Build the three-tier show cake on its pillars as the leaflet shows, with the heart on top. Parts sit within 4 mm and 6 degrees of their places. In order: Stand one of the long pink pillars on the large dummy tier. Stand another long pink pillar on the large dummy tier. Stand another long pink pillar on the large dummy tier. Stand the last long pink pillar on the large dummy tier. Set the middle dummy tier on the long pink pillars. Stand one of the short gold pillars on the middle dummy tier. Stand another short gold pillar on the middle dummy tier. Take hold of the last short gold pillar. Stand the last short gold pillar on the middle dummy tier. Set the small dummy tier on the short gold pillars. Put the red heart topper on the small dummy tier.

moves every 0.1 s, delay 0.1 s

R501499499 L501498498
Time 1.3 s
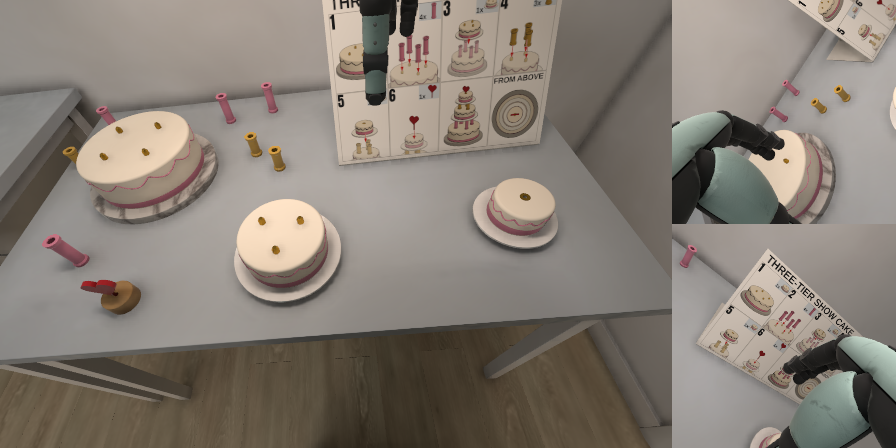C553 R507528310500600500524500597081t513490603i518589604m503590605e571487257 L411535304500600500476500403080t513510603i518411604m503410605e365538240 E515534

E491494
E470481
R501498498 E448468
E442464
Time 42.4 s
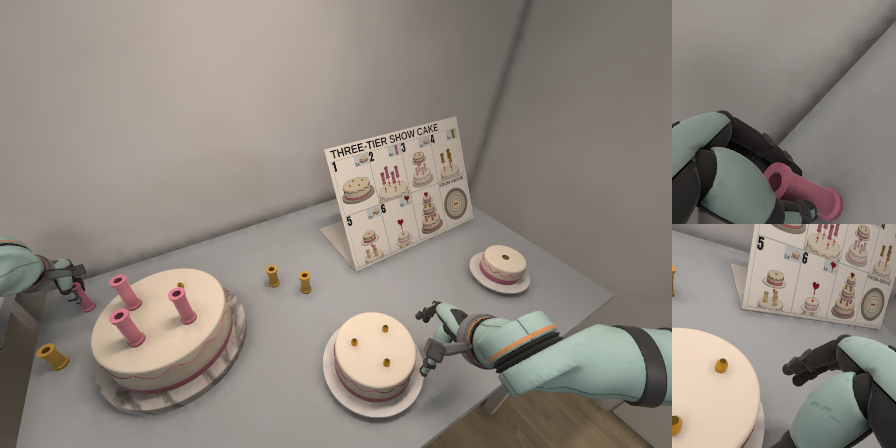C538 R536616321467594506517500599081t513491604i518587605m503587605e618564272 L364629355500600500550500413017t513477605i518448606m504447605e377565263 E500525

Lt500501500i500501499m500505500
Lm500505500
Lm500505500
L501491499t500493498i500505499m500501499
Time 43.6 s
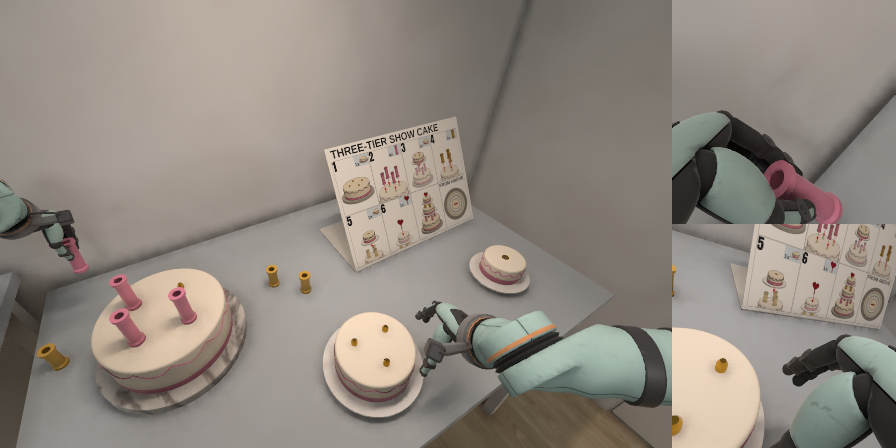C538 R536616321467594506517500599081t513491604i518587605m503587605e618564272 L374601361500600500543500410013t513477604i517449606m503452605e377555264 E500525

L548493522500504500500
L551496512500504500500
L552497499500504500500
L550496487500504500500t501488497i500509497m500503499
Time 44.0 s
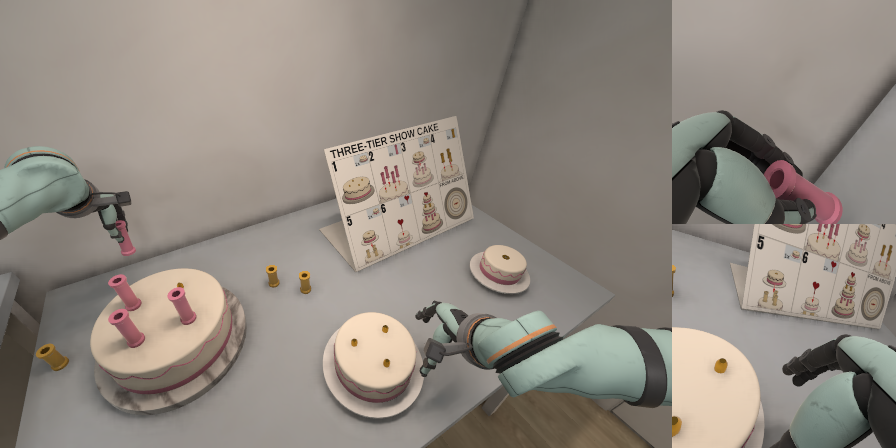C538 R536616320467594506517500599081t513491604i518587605m503587605e617564272 L396599369499600500538500407013t513477604i517449606m503452605e384557274 E500525

L547497476500504500500t501487497
L543497469500504499500t501485496i500510496m501504498
L539498466500504499500
L532498470500503500500
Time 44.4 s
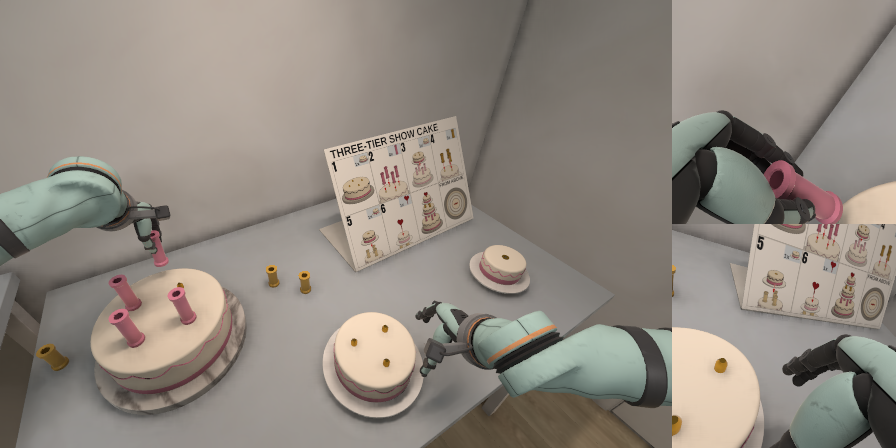C538 R536616321467594506517500599081t513491604i518587605m503587605e617564272 L416598358500600501532501405013t512476604i518449605m503452605e383556273 E500525

L523498478499502500500
L514499487
L506499494499501499500t501488497i499509498m500503499
Lt501490497i499507498
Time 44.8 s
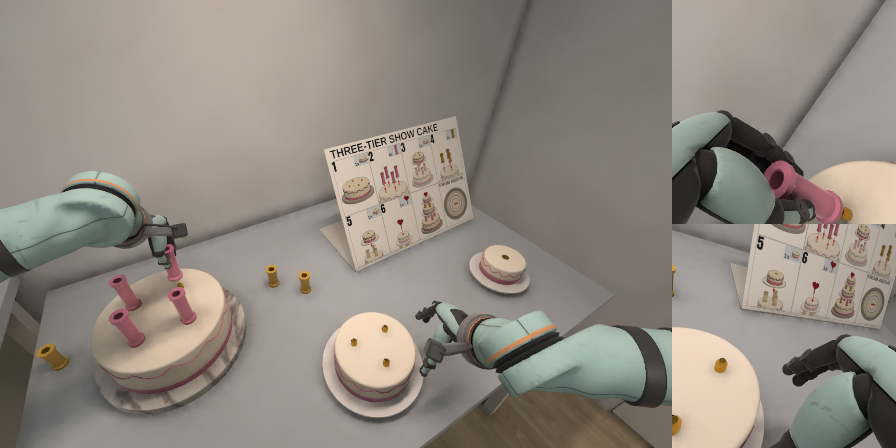C538 R536616321467594506517500599081t513491604i518587605m503587605e617564272 L425598351499600500529501404013t512476604i518450605m504452605e382555271 E500525

hold
hold
L500499498501500499500
L499502498502500498500
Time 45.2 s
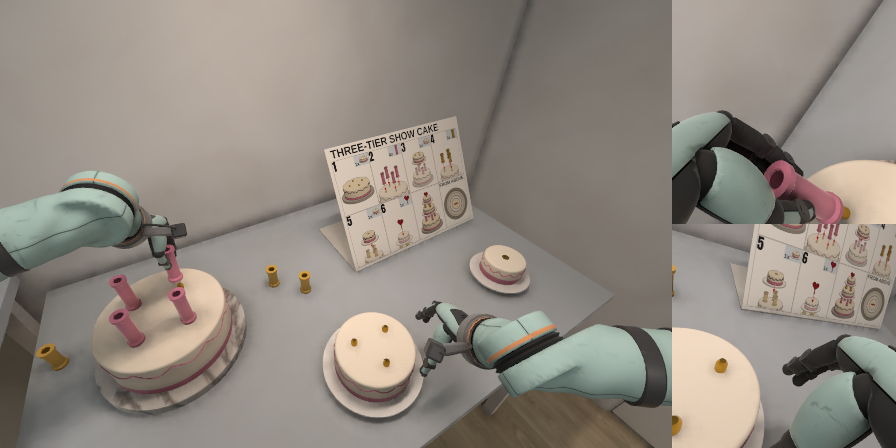C538 R536616321467594506517500599081t513491604i518587605m503587605e617564272 L425598350500600500529500404013t512477604i518449606m504452605e382555271 E500525

L498503498502500498500
L498504498502500497500
L499504498502500497500
L499504499501500498500
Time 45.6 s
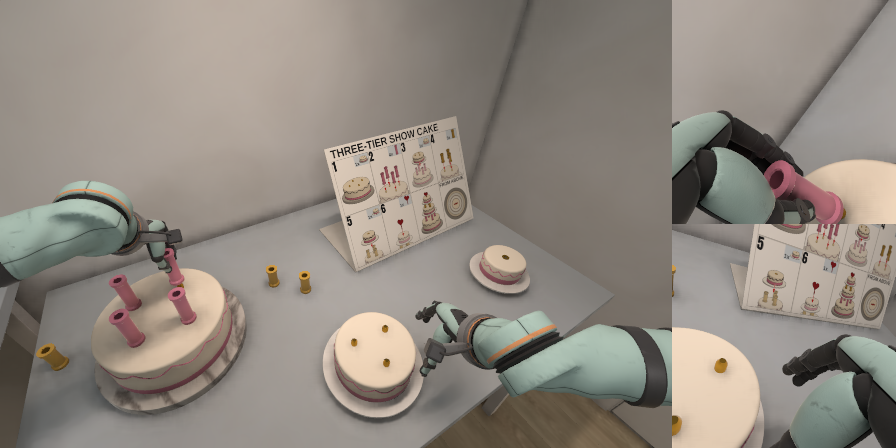C538 R536616321467594506517500599081t513491604i518587605m503587605e617564272 L424601350504600503529502404013t512477604i518449606m504452605e380556269 E500525

L499504499501501498500
L499504499
L500504499
L500504499
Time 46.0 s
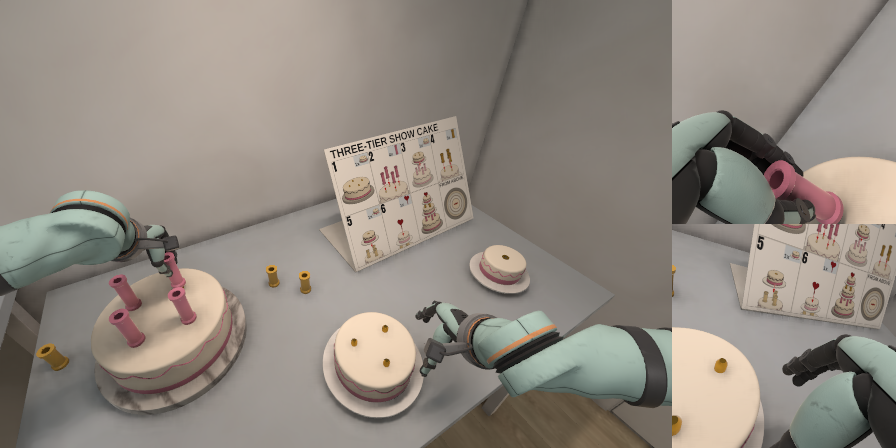C538 R536616321467594506517500599081t513491604i518587605m503587605e617564272 L424603350506600504528502404013t512477604i518449606m504452605e379557268 E500525

L500504499
L501504499
L501504498
L500502498
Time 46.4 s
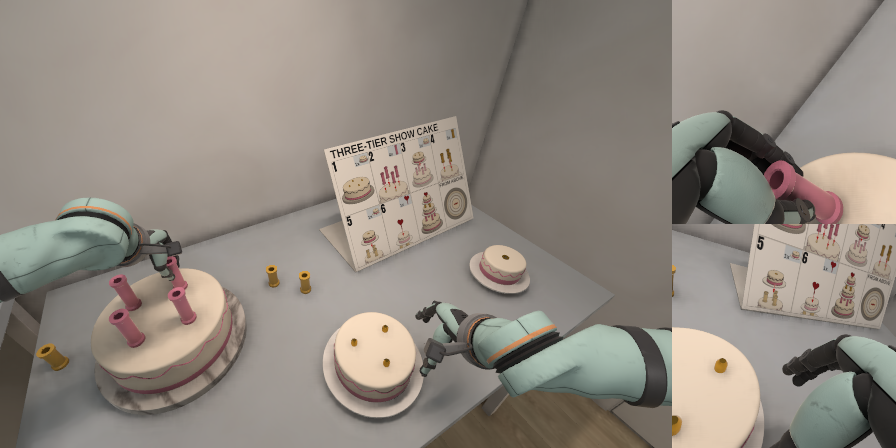C538 R536616321467594506517500599081t513491604i518587605m503587605e617564272 L424606350506600504528502404013t512477604i518449606m504452605e379559268 E500525

hold
hold
L500499499500499500500t501493498i500505498m500502499
Lt500498500i500501500m500501500
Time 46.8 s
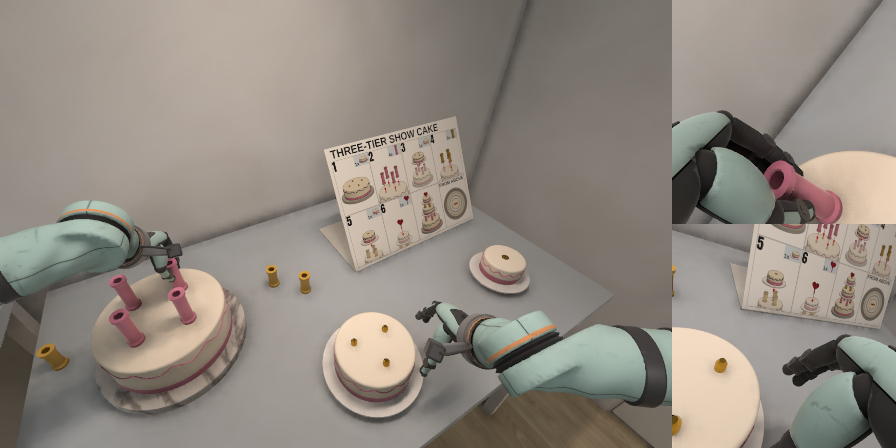C538 R536616321467594506517500599081t513491604i518587605m503587605e617564272 L424606350506600504528502404013t512477604i518450606m504452605e379559268 E500525

Lt500501500i500499500m500499500
L500499499t500501500i500498500m500498500
Lt500502500i500498500m500497500
Lt500502500i500497500m500497500
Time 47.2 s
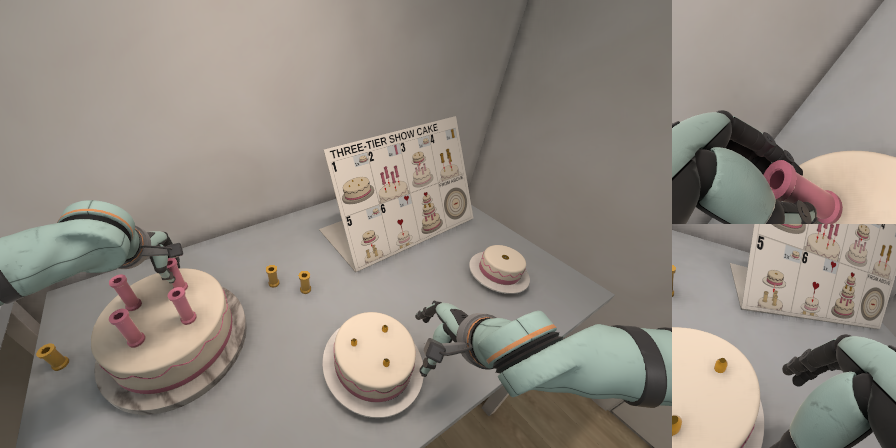C538 R536616321467594506517500599081t513491604i518587605m503587605e617564272 L424606350506600504529502404017t512479604i518448606m504450605e379559268 E500525

Lt500506500i500492500m500491500
Lt500511500i500487500m500487500
L500495499t501515500i499484500m500482500
L500485499t501517500i499483499m500482500
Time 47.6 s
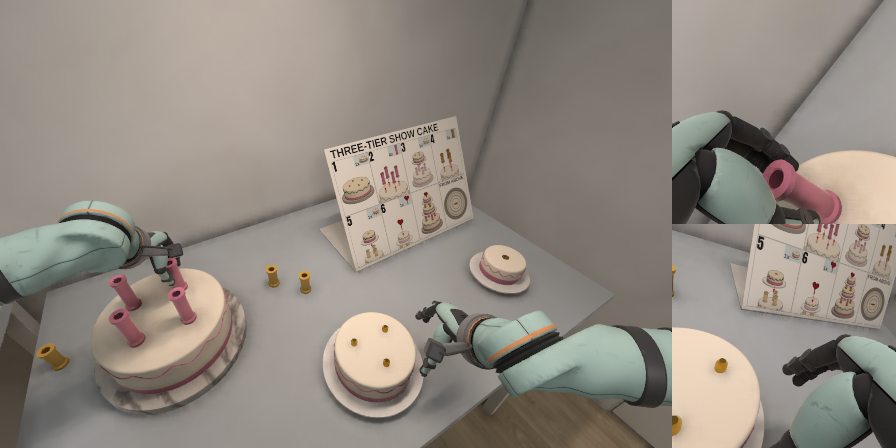C538 R536616321467594506517500599081t513491604i518587605m503587605e617564272 L424606350506600504529502404035t512486605i518437606m504439605e379559268 E500525

L502474499501501499500t500518500i500483500m500482500
L506463497501504498500t500516499i500484500m500482500
L514462494500506497500
L529478490500507496500t500503499i500495499
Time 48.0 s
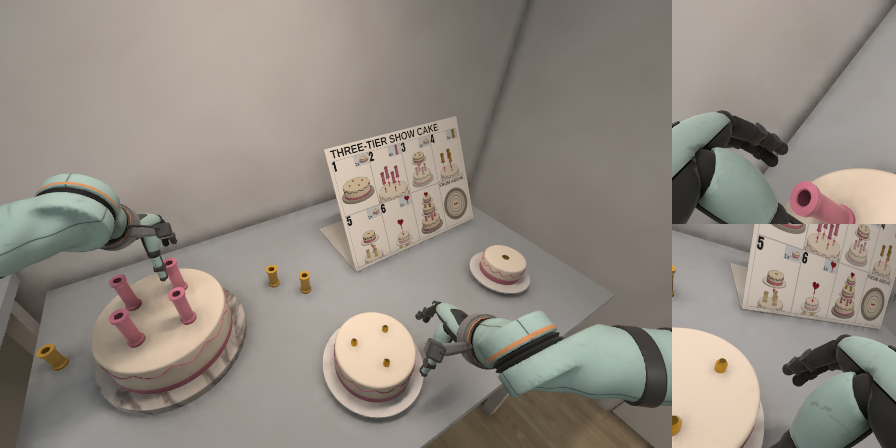C538 R536616321467594506517500599081t513491604i518587605m503587605e618564272 L426594349508600505525503403079t512507604i518416605m504416606e379555267 E500525

L542498487501508495500
L547509485501508495500
L547512485500507495500
L546512485500507495500
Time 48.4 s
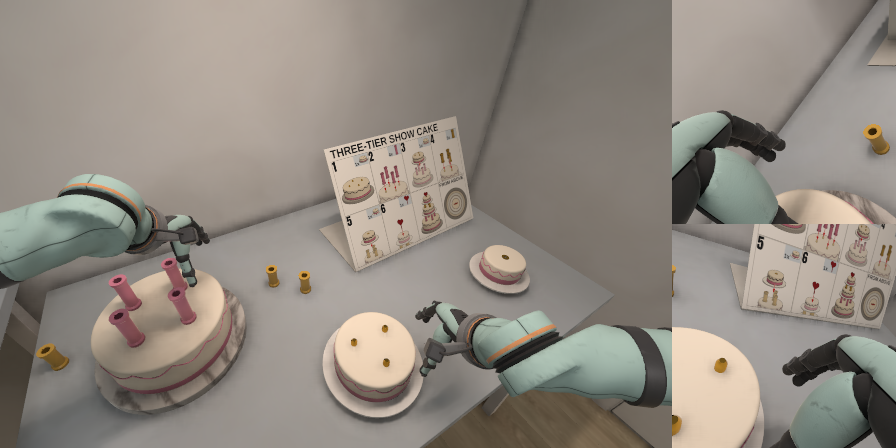C538 R536616321467594506517500599081t513491604i518587605m503587605e617564272 L444594344516599504514502401080t512509604i518413605m504413605e381556271 E500525

L546512484500507496500
L547513484500507496500
L547513485500508495500
L546513485499508495500
